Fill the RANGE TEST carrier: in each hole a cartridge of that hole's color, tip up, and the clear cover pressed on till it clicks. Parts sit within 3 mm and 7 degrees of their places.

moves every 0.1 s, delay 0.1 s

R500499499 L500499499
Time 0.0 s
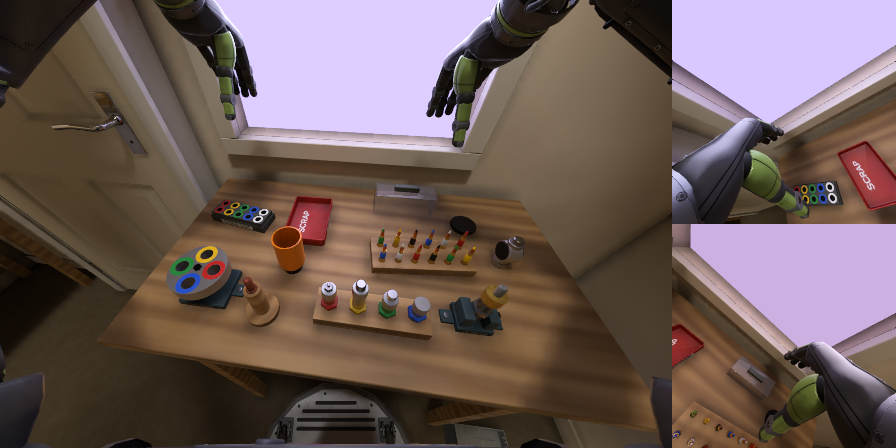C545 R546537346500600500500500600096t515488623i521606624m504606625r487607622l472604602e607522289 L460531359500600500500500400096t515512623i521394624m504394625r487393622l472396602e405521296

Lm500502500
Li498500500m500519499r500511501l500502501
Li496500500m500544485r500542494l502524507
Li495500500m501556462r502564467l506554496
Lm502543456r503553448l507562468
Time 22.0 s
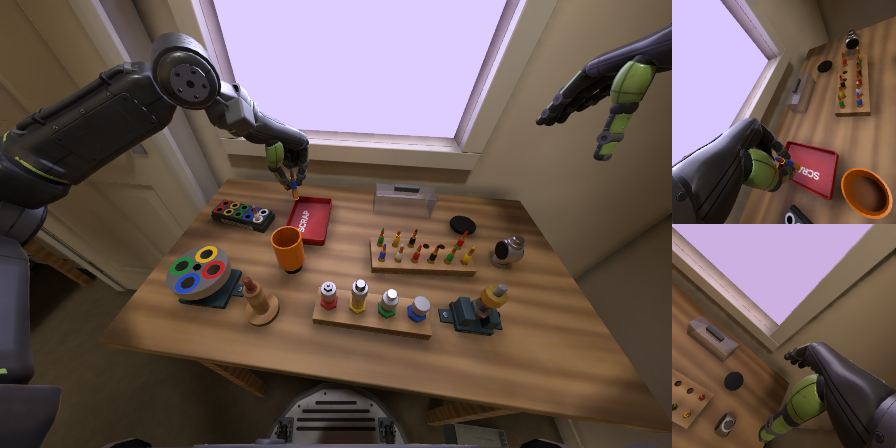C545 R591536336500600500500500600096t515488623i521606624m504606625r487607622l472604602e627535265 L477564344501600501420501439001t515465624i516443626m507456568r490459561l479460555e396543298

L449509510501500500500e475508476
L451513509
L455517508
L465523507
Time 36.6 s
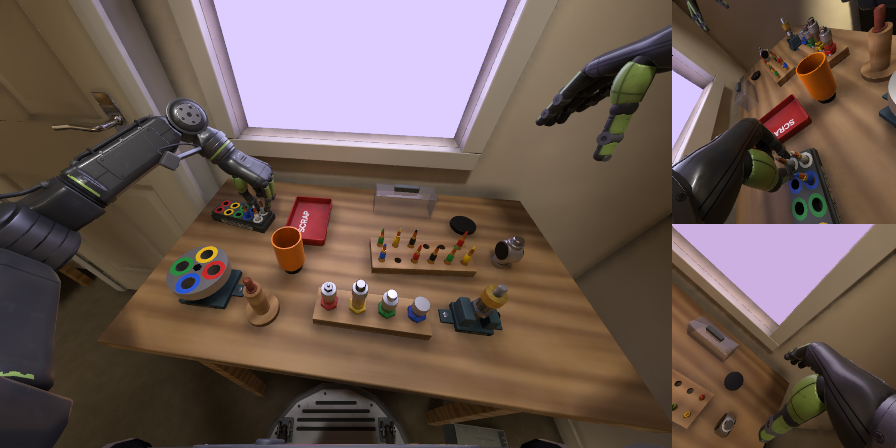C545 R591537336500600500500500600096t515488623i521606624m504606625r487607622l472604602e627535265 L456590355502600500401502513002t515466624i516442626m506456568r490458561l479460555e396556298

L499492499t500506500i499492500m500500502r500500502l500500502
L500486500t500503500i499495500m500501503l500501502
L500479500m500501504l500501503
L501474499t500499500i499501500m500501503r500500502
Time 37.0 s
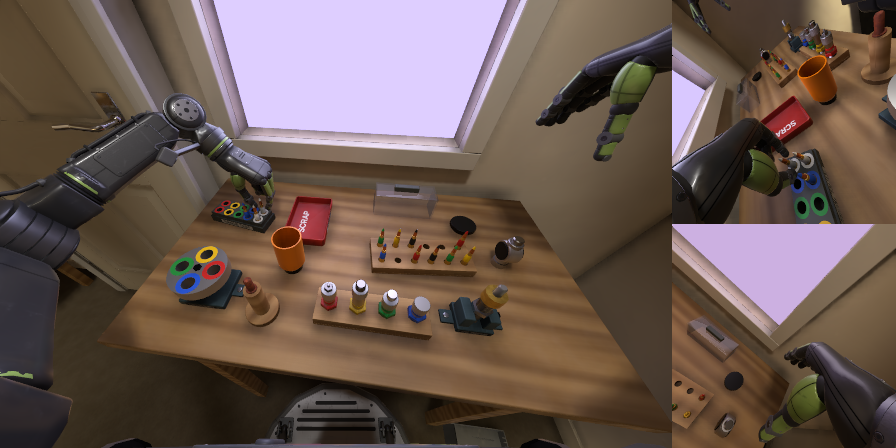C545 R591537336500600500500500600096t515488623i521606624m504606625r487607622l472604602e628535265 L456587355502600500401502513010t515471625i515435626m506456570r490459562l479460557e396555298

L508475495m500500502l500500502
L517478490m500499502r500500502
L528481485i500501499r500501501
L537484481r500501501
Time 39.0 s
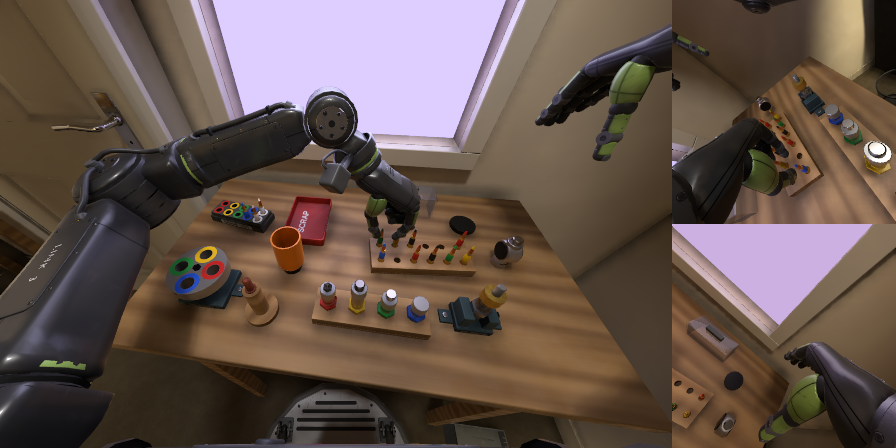C545 R590537336500600500500500600096t515488623i521606624m504606625r487607622l472604602e627535265 L525577320500600500401500513009t515470625i515437625m506456574r490460566l479461559e429548314

hold
hold
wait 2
L498502499
L498508499
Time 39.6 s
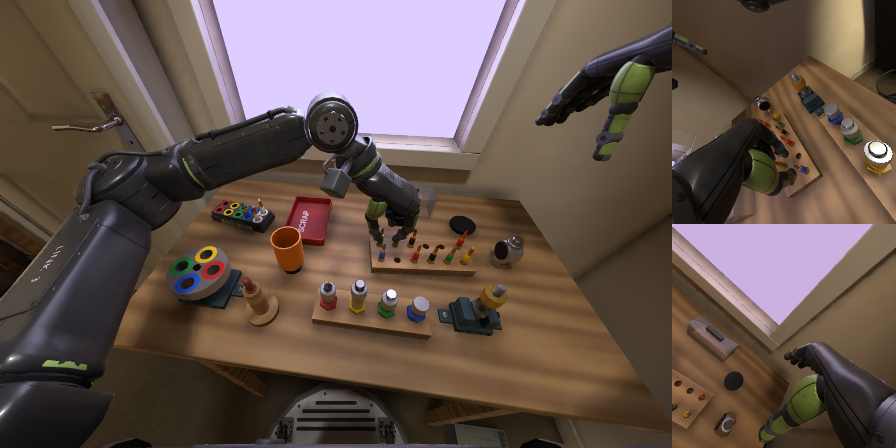C545 R590537336500600500500500600096t515488623i521606624m504606625r487607622l472604602e627535265 L525577320500600500401500513009t515470625i515437625m506456574r490460566l479461559e429549314

L499515500
L499521500
L499524499
L499518499
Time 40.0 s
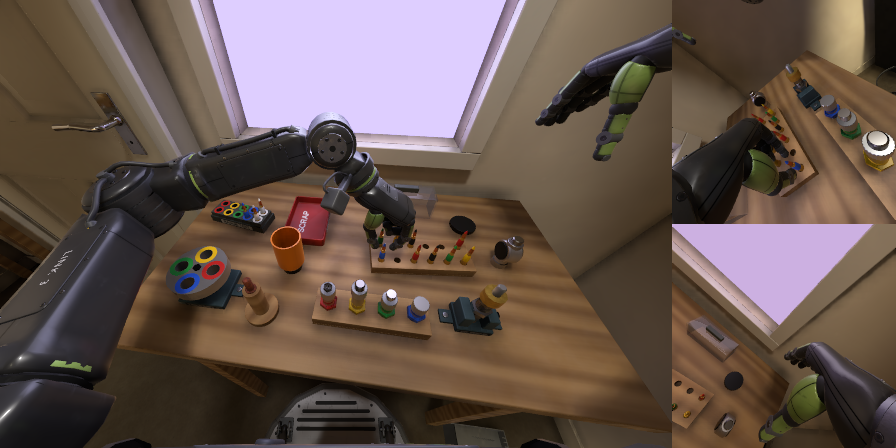C545 R590537336500600500500500600096t515488623i521606624m504606625r487607622l472604602e627535265 L525586320500600500401500513009t515470625i515437625m506456574r490460566l479461559e428554314

L499510499t500494500i500504500
L499505498
hold
L499500499t500495500i500504500
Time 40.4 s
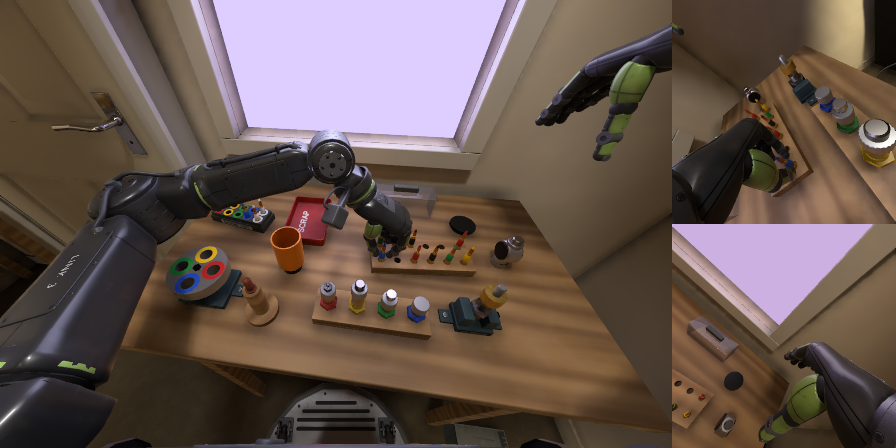C545 R590537336500600500500500600096t515488623i521606624m504606625r487607622l472604602e627535265 L525590320500600500401500513002t515465625i516440625m506456574r490460566l479461559e428556313

Lt500499500i500504500
Lt500497499i500502499
Lt501496498i501503498m500500498r500500498l500500498
L499497500t501493498i501505498m500500497r500500497
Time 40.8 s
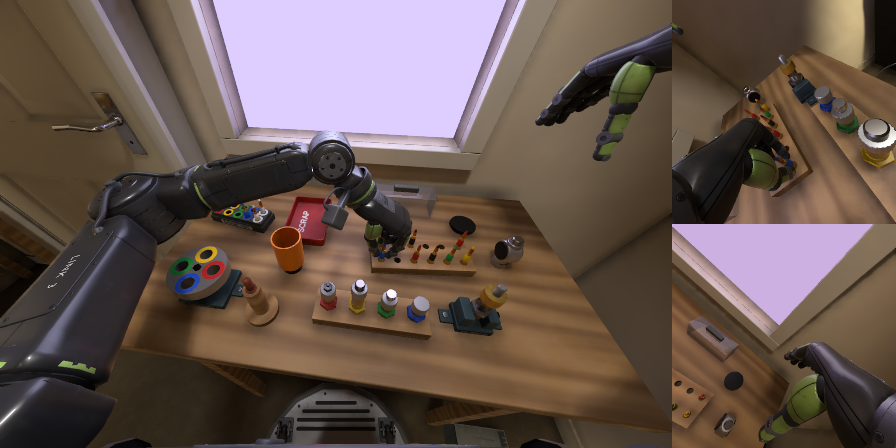C545 R590537336500600500500500600096t515488623i521606624m504606625r487607622l472604602e627535265 L525590320500600500401500513001t515465625i516441625m506456574r490460566l479461559e428556313

L499490499i501505499l501500497
L499481499m500500497r500500497
L499472499
L498468500t500495499m500500497r500499498l500499499
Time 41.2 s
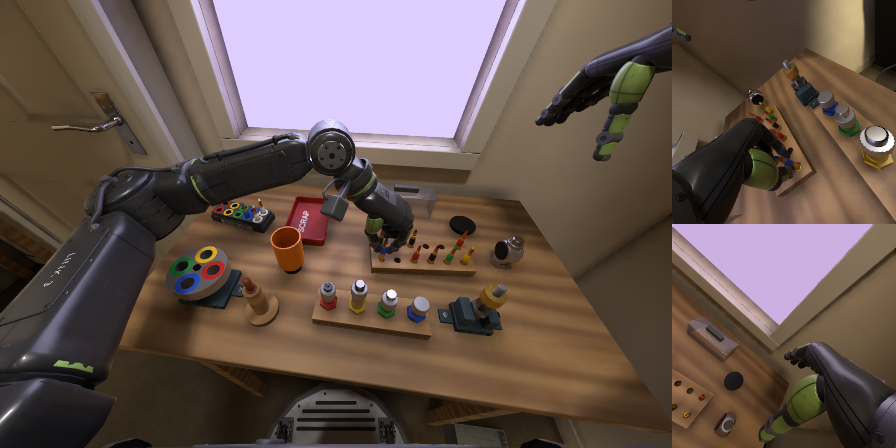C545 R590537336500600500500500600096t515488623i521606624m504606625r487607622l472604602e627535265 L524584320500600500401500513000t515464624i516441626m506456571r490460562l479461556e428554314

L494472502500499500500
L486477506500498500500
L474481512500495500500
L463483516500493500500e471491491
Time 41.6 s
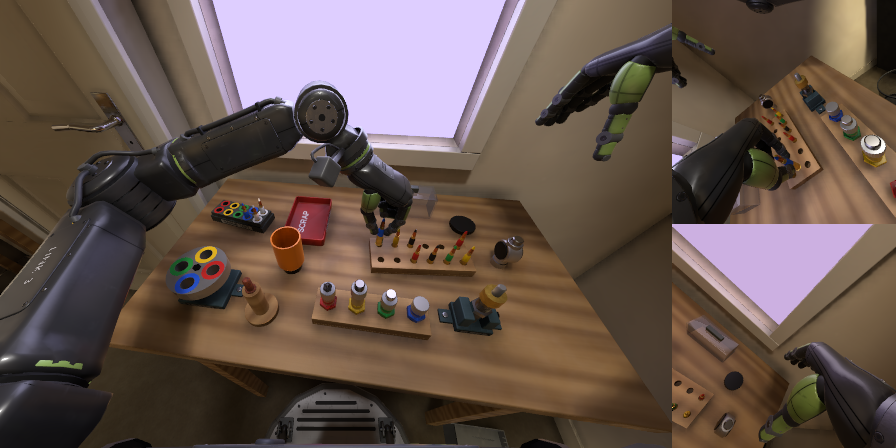C545 R590537336500600500500500600096t515488623i521606624m504606625r487607622l472604602e627535265 L518572323500600500400500509000t515464625i516441626m506456568r490459561l479460555e424548313

L457487519500492500500
L455490520500491500500
L454492521500491499500
L453495522500491500500
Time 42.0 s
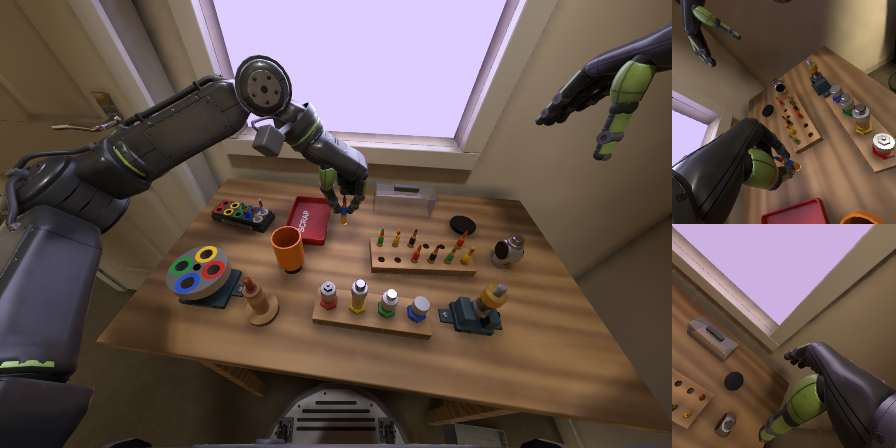C545 R590536336500600500500500600096t515488623i521606624m504606625r487607622l472604602e627535265 L500568332501600500400501496000t515464625i516441626m506456568r490459561l479460555e410547307

L453496522500491500500
L454497521500491500500e473501483
L454498521500491500500e475500483
L454499521500491500500
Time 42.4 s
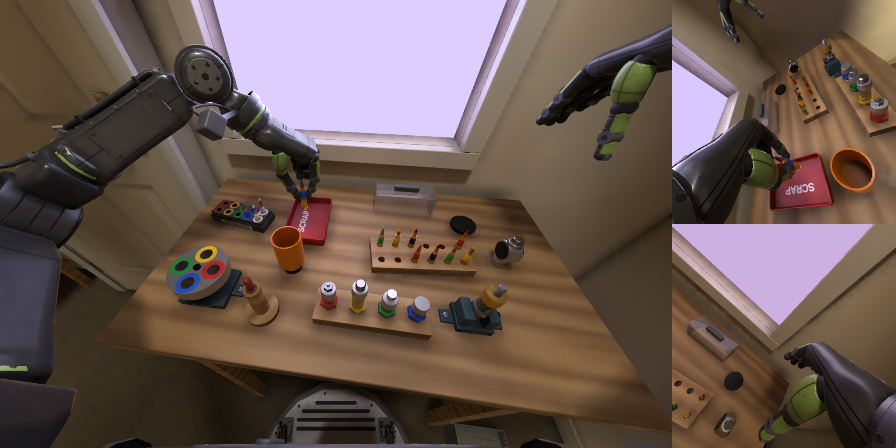C545 R591537336500600500500500600096t515488623i521606624m504606625r487607622l472604602e627535265 L482567341501600500401501484000t515464625i516441626m506456568r490459561l479460555e401548302

L454502521500491500500
L454504521500491500500
L454506521500491500500
L458509519500492500500
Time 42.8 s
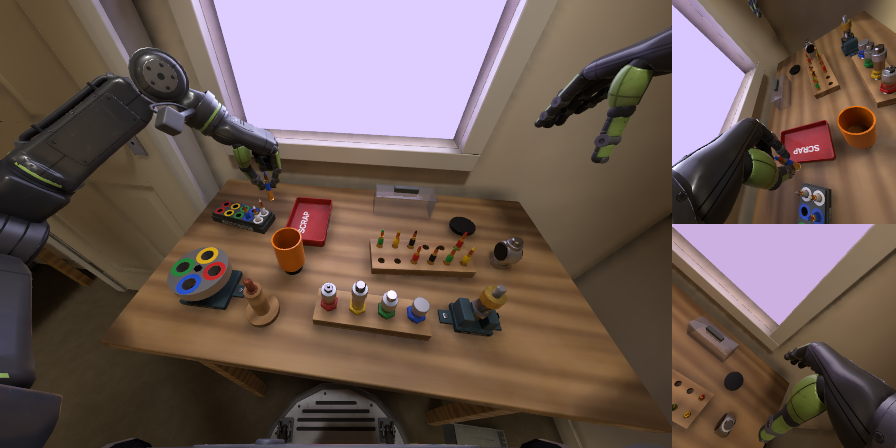C545 R591537336500600500500500600096t515488623i521606624m504606625r487607622l472604602e628536265 L462569351502600500405502470000t515464625i516441626m506456568r490459561l479460555e393550295

L467512515500494500500
L477517510500495500500
L489521504e493506493
L497522500
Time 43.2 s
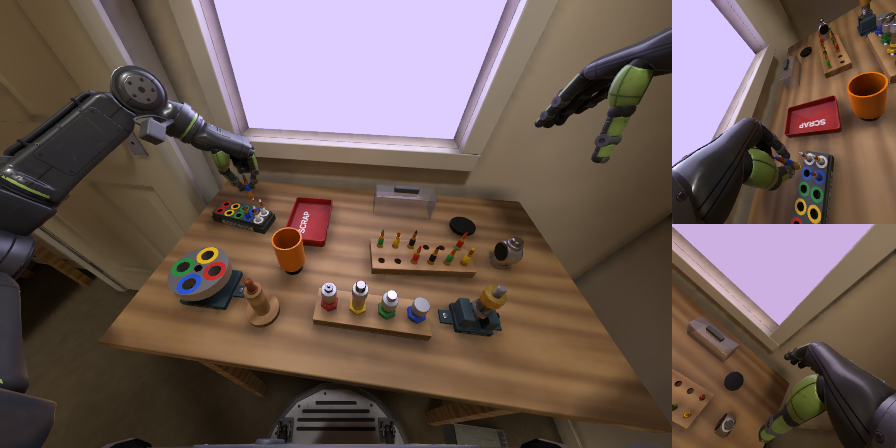C545 R591537336500600500500500600096t515488623i521606624m504606625r487607622l472604602e628535265 L449577357503600499408502462000t515464625i516441626m506456568r490459561l479460555e388553290

L500518499
L500512499
L500505499
hold
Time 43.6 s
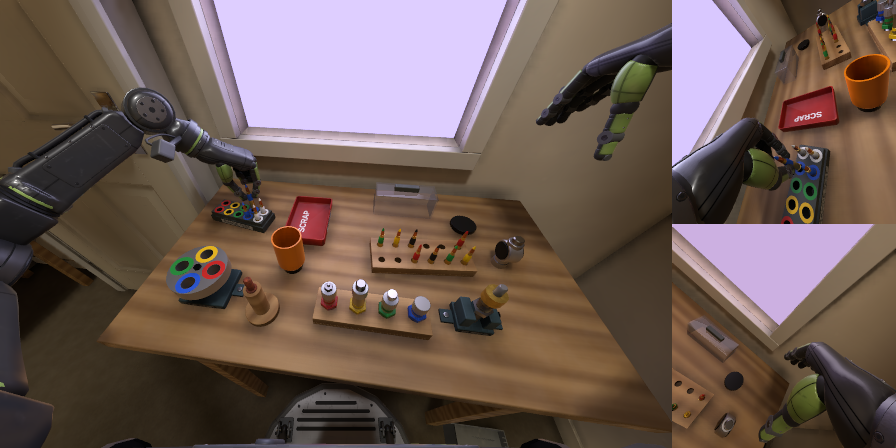C545 R591536336500600500500500600096t515488623i521606624m504606625r487607622l472604602e627535265 L449582357502600500408502462000t515464625i516441626m506456568r490459561l479460555e387555289

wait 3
L499499499
L499500498
hold
L499501499
L499502499
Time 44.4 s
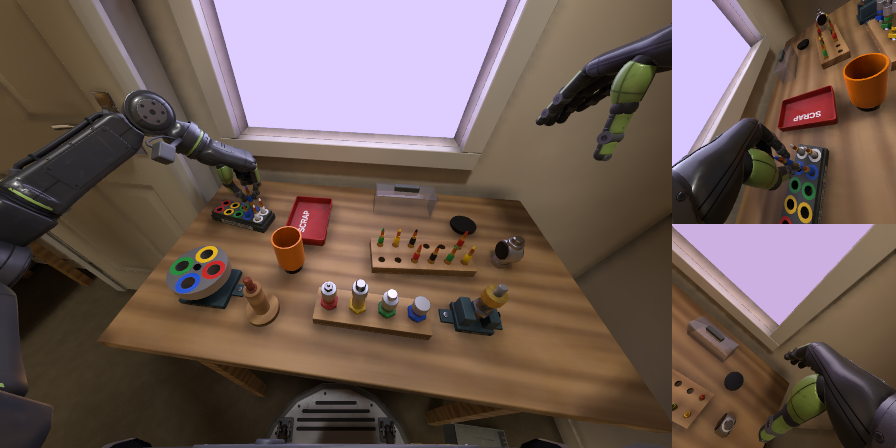C545 R591536336500600500500500600096t515488623i521606624m504606625r487607622l472604602e628535265 L449582357502600500408502462000t515464625i516441626m506456568r490459561l479460555e387555289

L500503500
L500503500
L500503499
L499503499
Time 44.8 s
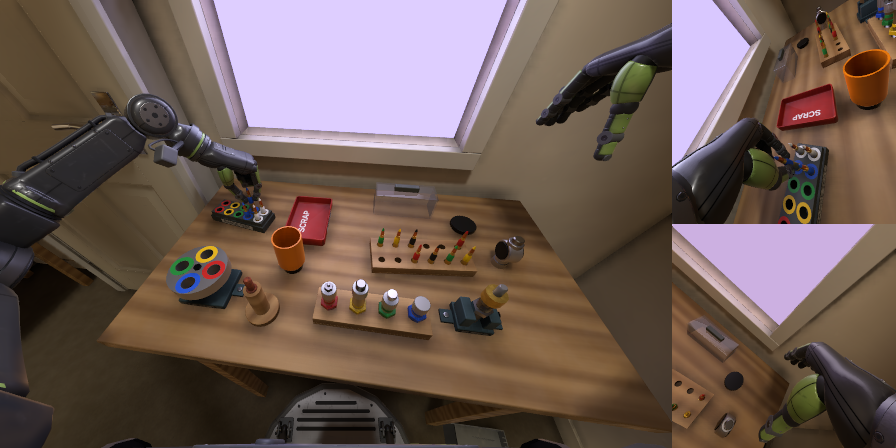C545 R591536336500600500500500600096t515488623i521606624m504606625r487607622l472604602e628535265 L449584357502600500408502462000t515464625i516441626m506456568r490459561l479460555e387556289

L499504499
L500504499
L500504499
L500504499
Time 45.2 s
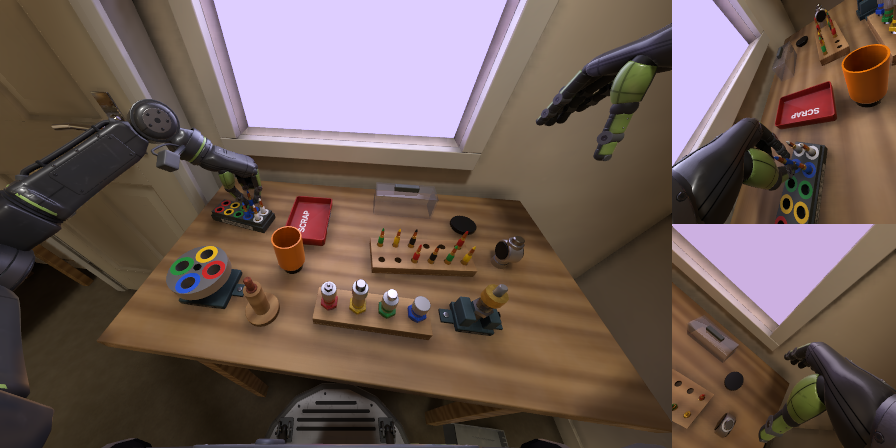C545 R591536336500600500500500600096t515488623i521606624m504606625r487607622l472604602e628535265 L449586357502600500408502462000t515464625i516441626m506456568r490459561l479460555e387557289

L499504499
L499504499
L500504499
L500503499
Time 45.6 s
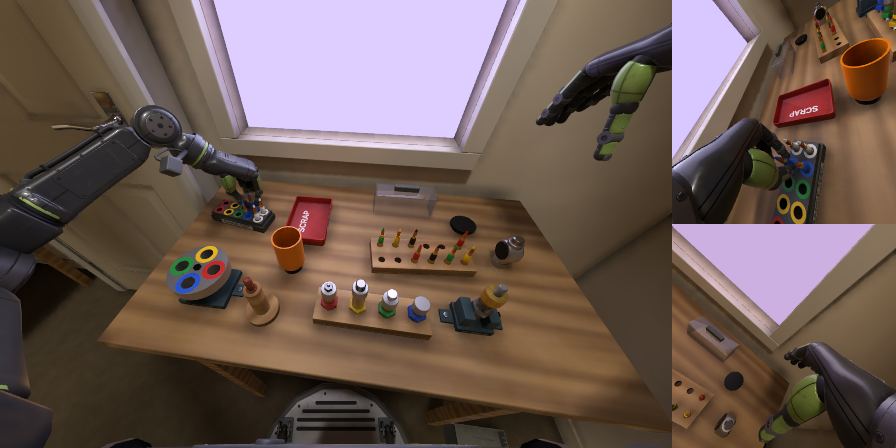C545 R591536336500600500500500600096t515488623i521606624m504606625r487607622l472604602e628535265 L449588357502600500408502462000t515464625i516441626m506456568r490459561l479460555e386558288

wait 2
L500499499
hold
Lt500497499i500503499
L499500499t500499500i500501500
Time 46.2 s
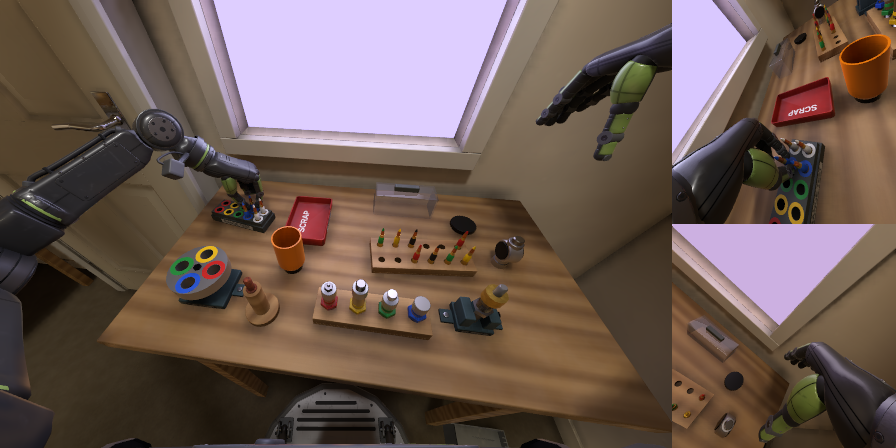C545 R591536336500600500500500600096t515488623i521606624m504606625r487607622l472604602e627535265 L449589357502600500408502462000t515464625i516441626m506456568r490459561l479460555e386558288

Lt500502500i500498500
L500499499t500504500i500496500
L500495499t500507500i499494500m500500501r500500501l500500501
L500489499m500500502r500500502l500500502
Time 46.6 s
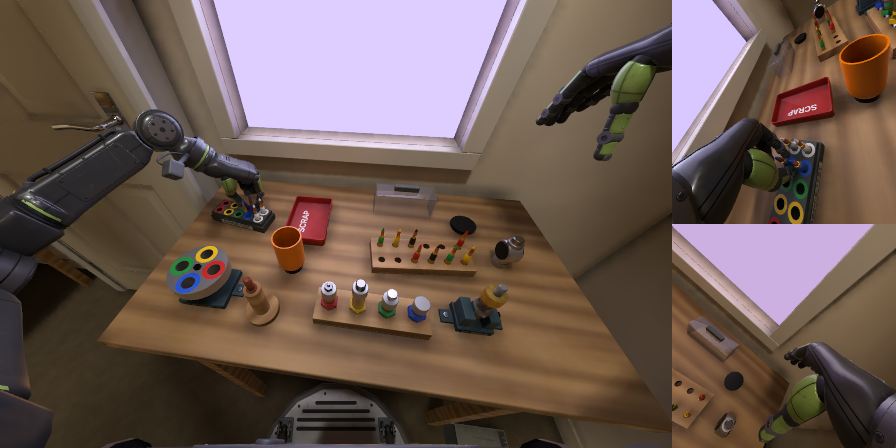C545 R591536336500600500500500600096t515488623i521606624m504606625r487607622l472604602e628535265 L449589357502600500408502462004t515466625i516439626m506456568r490459561l479460555e386558288

L500482500t500503500i499499500
L500476499m500500502r500500502l500500502
L505472497m500500502r500500502
L516474493500499500500m500500502
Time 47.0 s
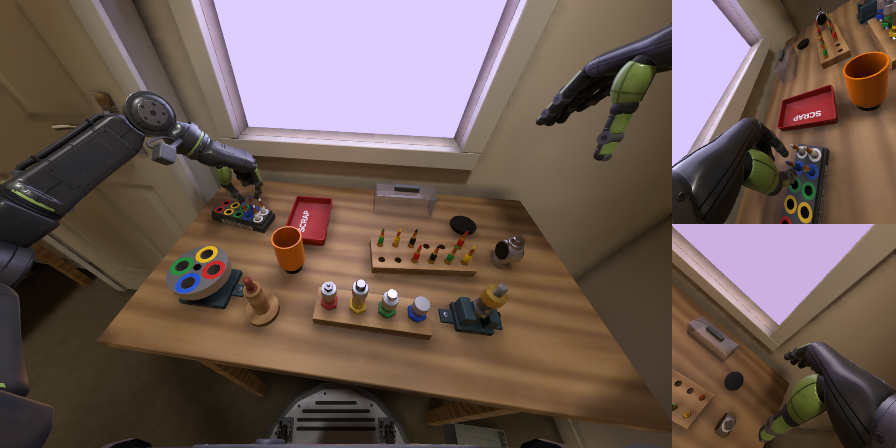C545 R591536336500600500500500600096t515488623i521606624m504606625r487607622l472604602e628535265 L450580356502600500408502462010t515471625i515436626m507456571r490459564l478460558e388555290

L528478490500498500500m500500502r500500502l500501501
L539482486500497500500m500500502
L546486483500497500500r500501501
L548489482500497501500m500500502l501501501
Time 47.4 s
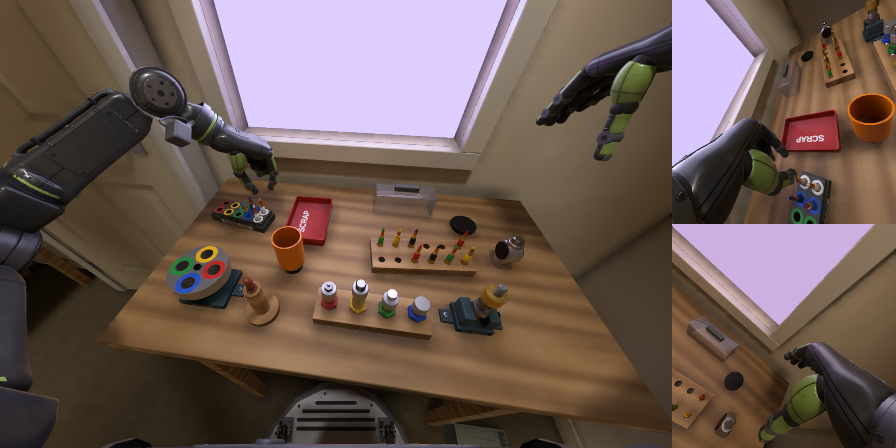C545 R591536336500600500500500600096t515488623i521606624m504606625r487607622l472604602e628535265 L463572352502600500409502459010t515471625i515436626m507456573r490459565l478461559e390552293

L548490482500497500500l501500501
L549491482500497500500
L548493482500497500500
L548494482500496500500
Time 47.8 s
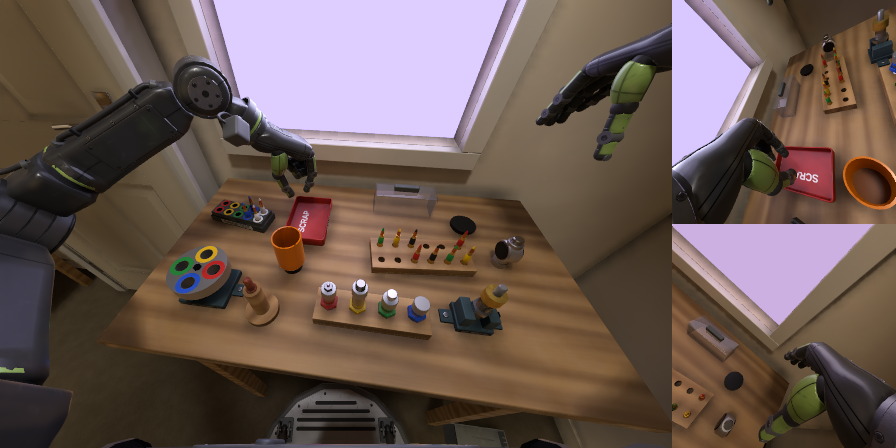C545 R591536336500600500500500600096t515488623i521606624m504606625r487607622l472604602e627535265 L485569344501600500411501455009t515471625i515436626m507456574r491460566l479461560e399549300

L548496482500496500500
L549496482500497500500
L548497482500497500500
L548498482500496500500
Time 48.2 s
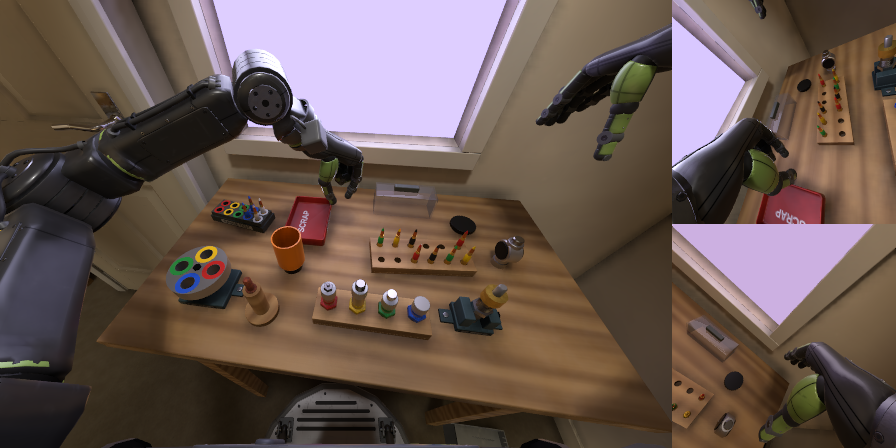C545 R591537336500600500500500600096t515488623i521606624m504606625r487607622l472604602e627535265 L506567337500600500413500450009t515471625i515436626m507456575r491460566l479461560e412545308

L548498482500496499500
L548500482500497500500
L548501482501497500500
L548502482501497500500
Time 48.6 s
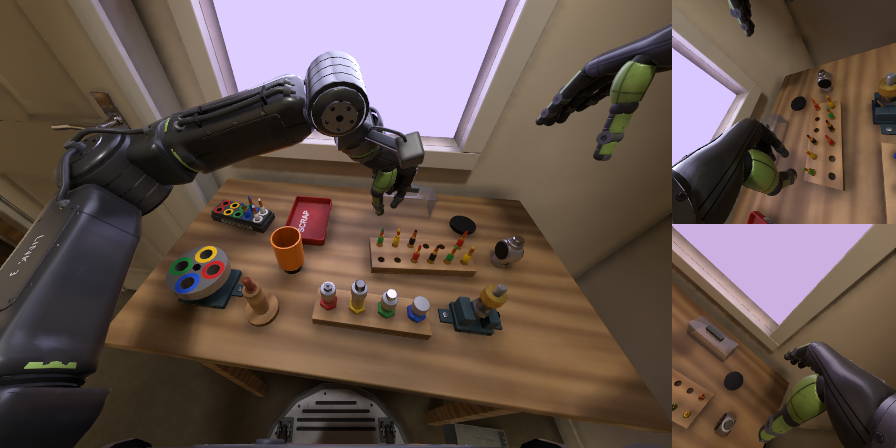C545 R590537336500600500500500600096t515488623i521606624m504606625r487607622l472604602e627535265 L528568329500600499416499446009t515471625i515436626m507456575r491460566l479461560e431540313

L547504481500497500500
L546506482500496500500
L542509484
L535511486500498499500
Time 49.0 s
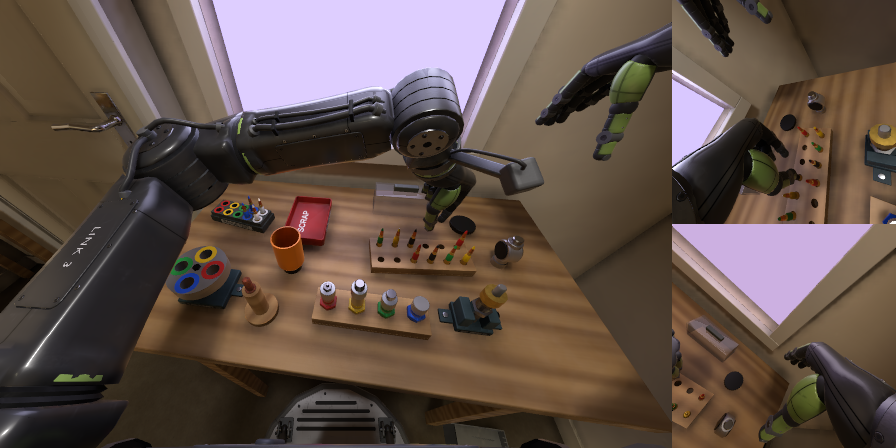C545 R590537336500600500500500600096t515488623i521606624m504606625r487607622l472604602e627535265 L549570322499600500419499441009t515471625i515436626m507456575r491460566l479461560e451538314

L525513490500498499500
L513513494
L504510497
hold
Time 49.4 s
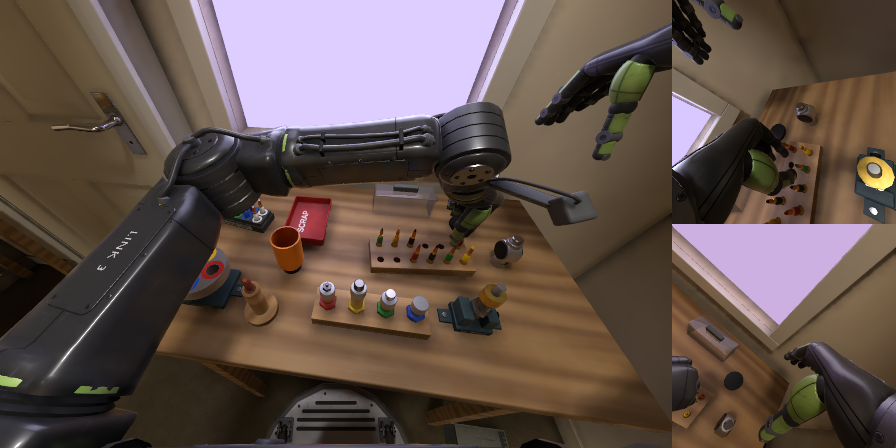C545 R590537336500600500500500600096t515488623i521606624m504606625r487607622l472604602e627535266 L558577318500600499420499440009t515471625i515436626m507456575r491460566l479461560e462540313

L499500499
hold
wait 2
L499500499
L498505499
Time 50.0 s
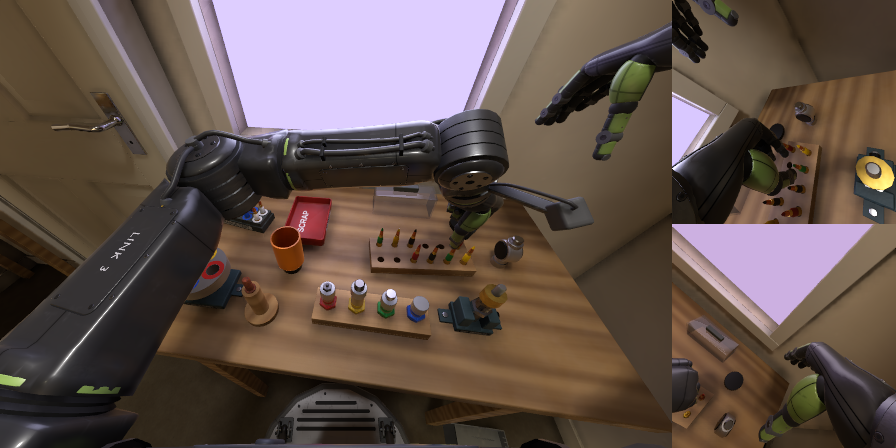C545 R590536336500600500500500600096t515488623i521606624m504606625r487607622l472604602e627535265 L558577318500600499420500440009t515471625i515436626m507456575r491460566l479461560e462540313

L498511500
L499518500
L499524499
L499521499
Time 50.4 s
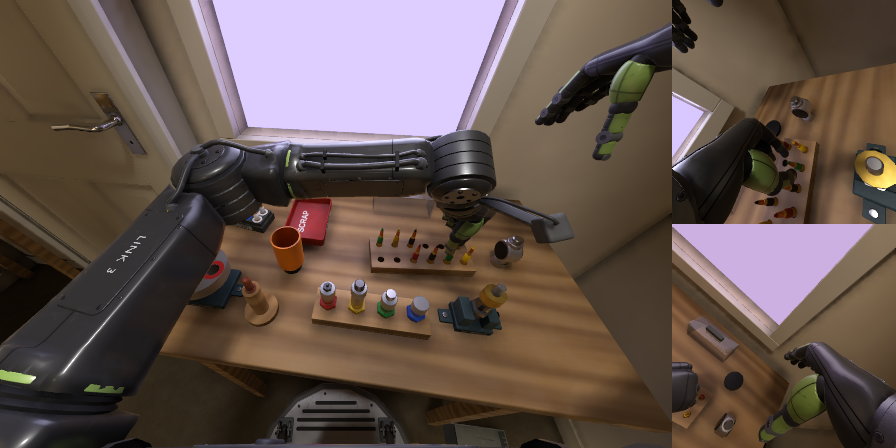C545 R590536336500600500500500600096t515488623i521606624m504606625r487607622l472604602e627535265 L558583319500600500420499440009t515471625i515436626m507456575r491460566l479461560e462543313

L499514499t500495500i500504500
L499508499t501494500i501506500
L499503499t501494500i501506500
Lt500494500i501506500
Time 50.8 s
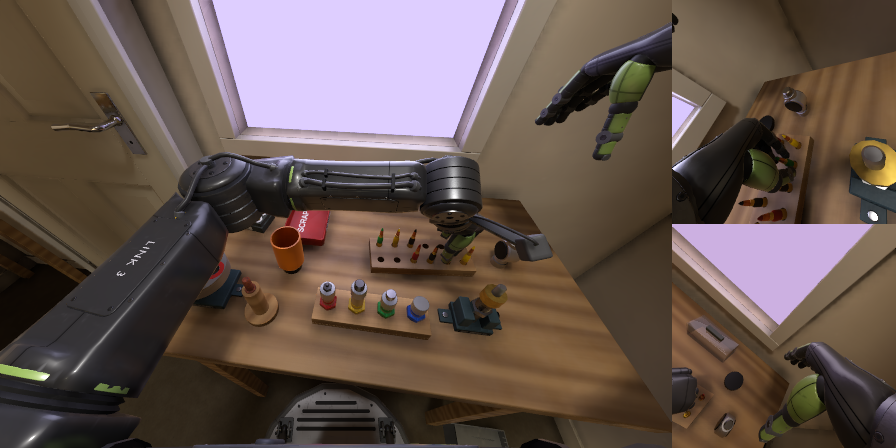C545 R590536336500600500500500600096t515488623i521606624m504606625r487607622l472604602e627535265 L558590318500600499420500440002t515466625i516441626m507456575r491460566l479461560e462548314

Lt500498499i500502499
Lt500495498i501505498m500500498r500500499l500500498
Lm500500497r500500497
Lt500493498i501507498l500500497
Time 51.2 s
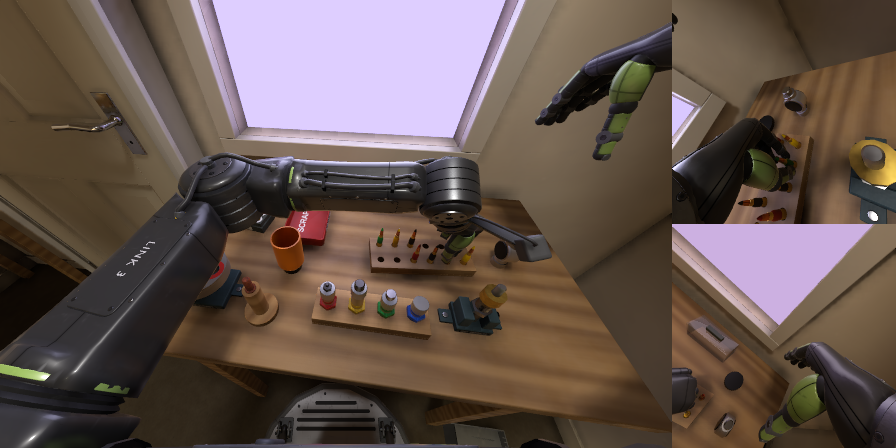C545 R590537336500600500500500600096t515488623i521606624m504606625r487607622l472604602e627535265 L558590318500600499420500440001t515465624i516442625m507456573r491460565l479461559e462548314

L499492499m500500497r500500497e502490499
L499484499e501479498
L499473499t502494499i501506499m500500497r499499498l500499498e502465495
L499465499e501458492
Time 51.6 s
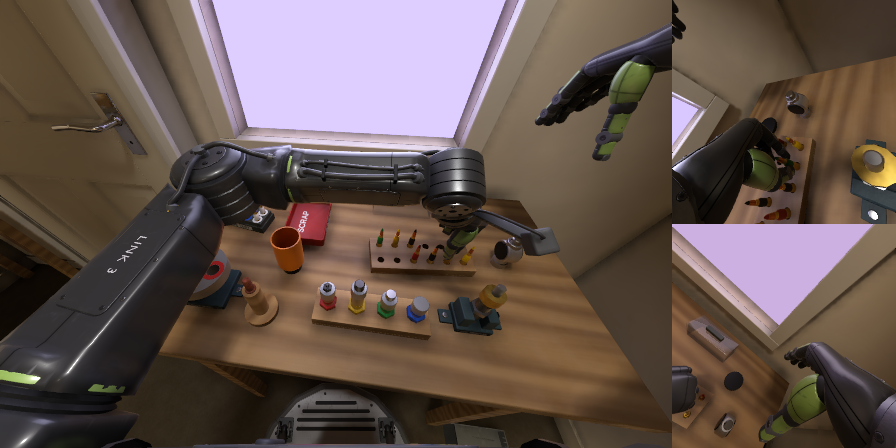C545 R590537336500600500500500600096t515488623i521606624m504606625r487607622l472604602e627535265 L558586318500600499420499440001t514465624i516442626m507456570r491460562l479461557e462543313

L491462502500499500500e493461492
L481466505e484477497
L467472509500498500500e472492502
L456477512500497499500e462495502
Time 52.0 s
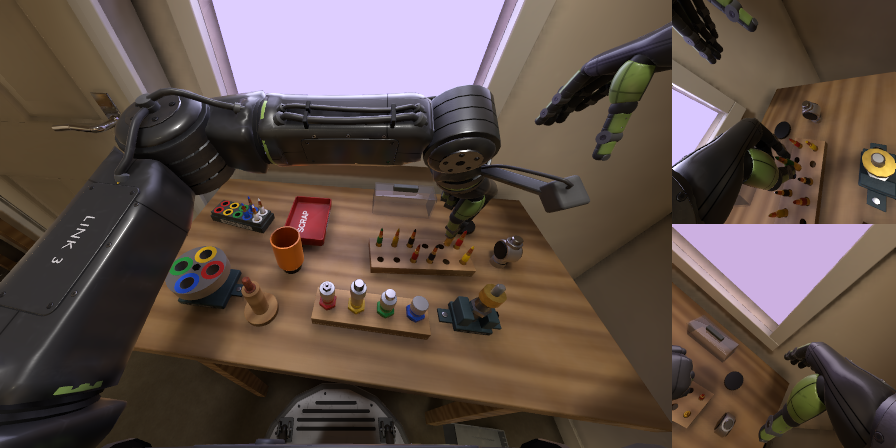C545 R590537336500600500500500600096t515488623i521606624m504606625r487607622l472604602e627535266 L550570321500600500421500438001t515465625i516442626m507456569r490459561l478460555e454528311

L450482513500497499500
L449486513500497500500
L449489514500497500500
L448492514500497500500
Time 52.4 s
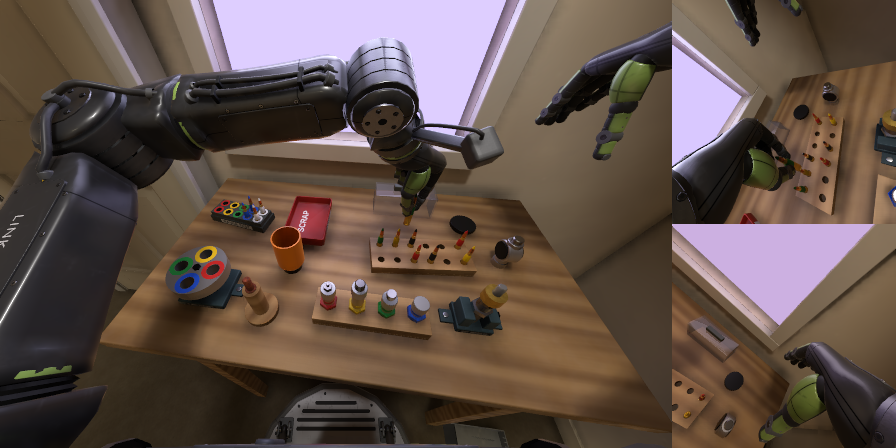C545 R590536336500600500500500600096t515488623i521606624m504606625r487607622l472604602e627535265 L529563327501600500424501434001t515465625i516442626m507456569r490459561l478460555e433528311

L447494514500497501500e455502490
L447495514500497500500
L448496514500496500500
L448497514500496500500
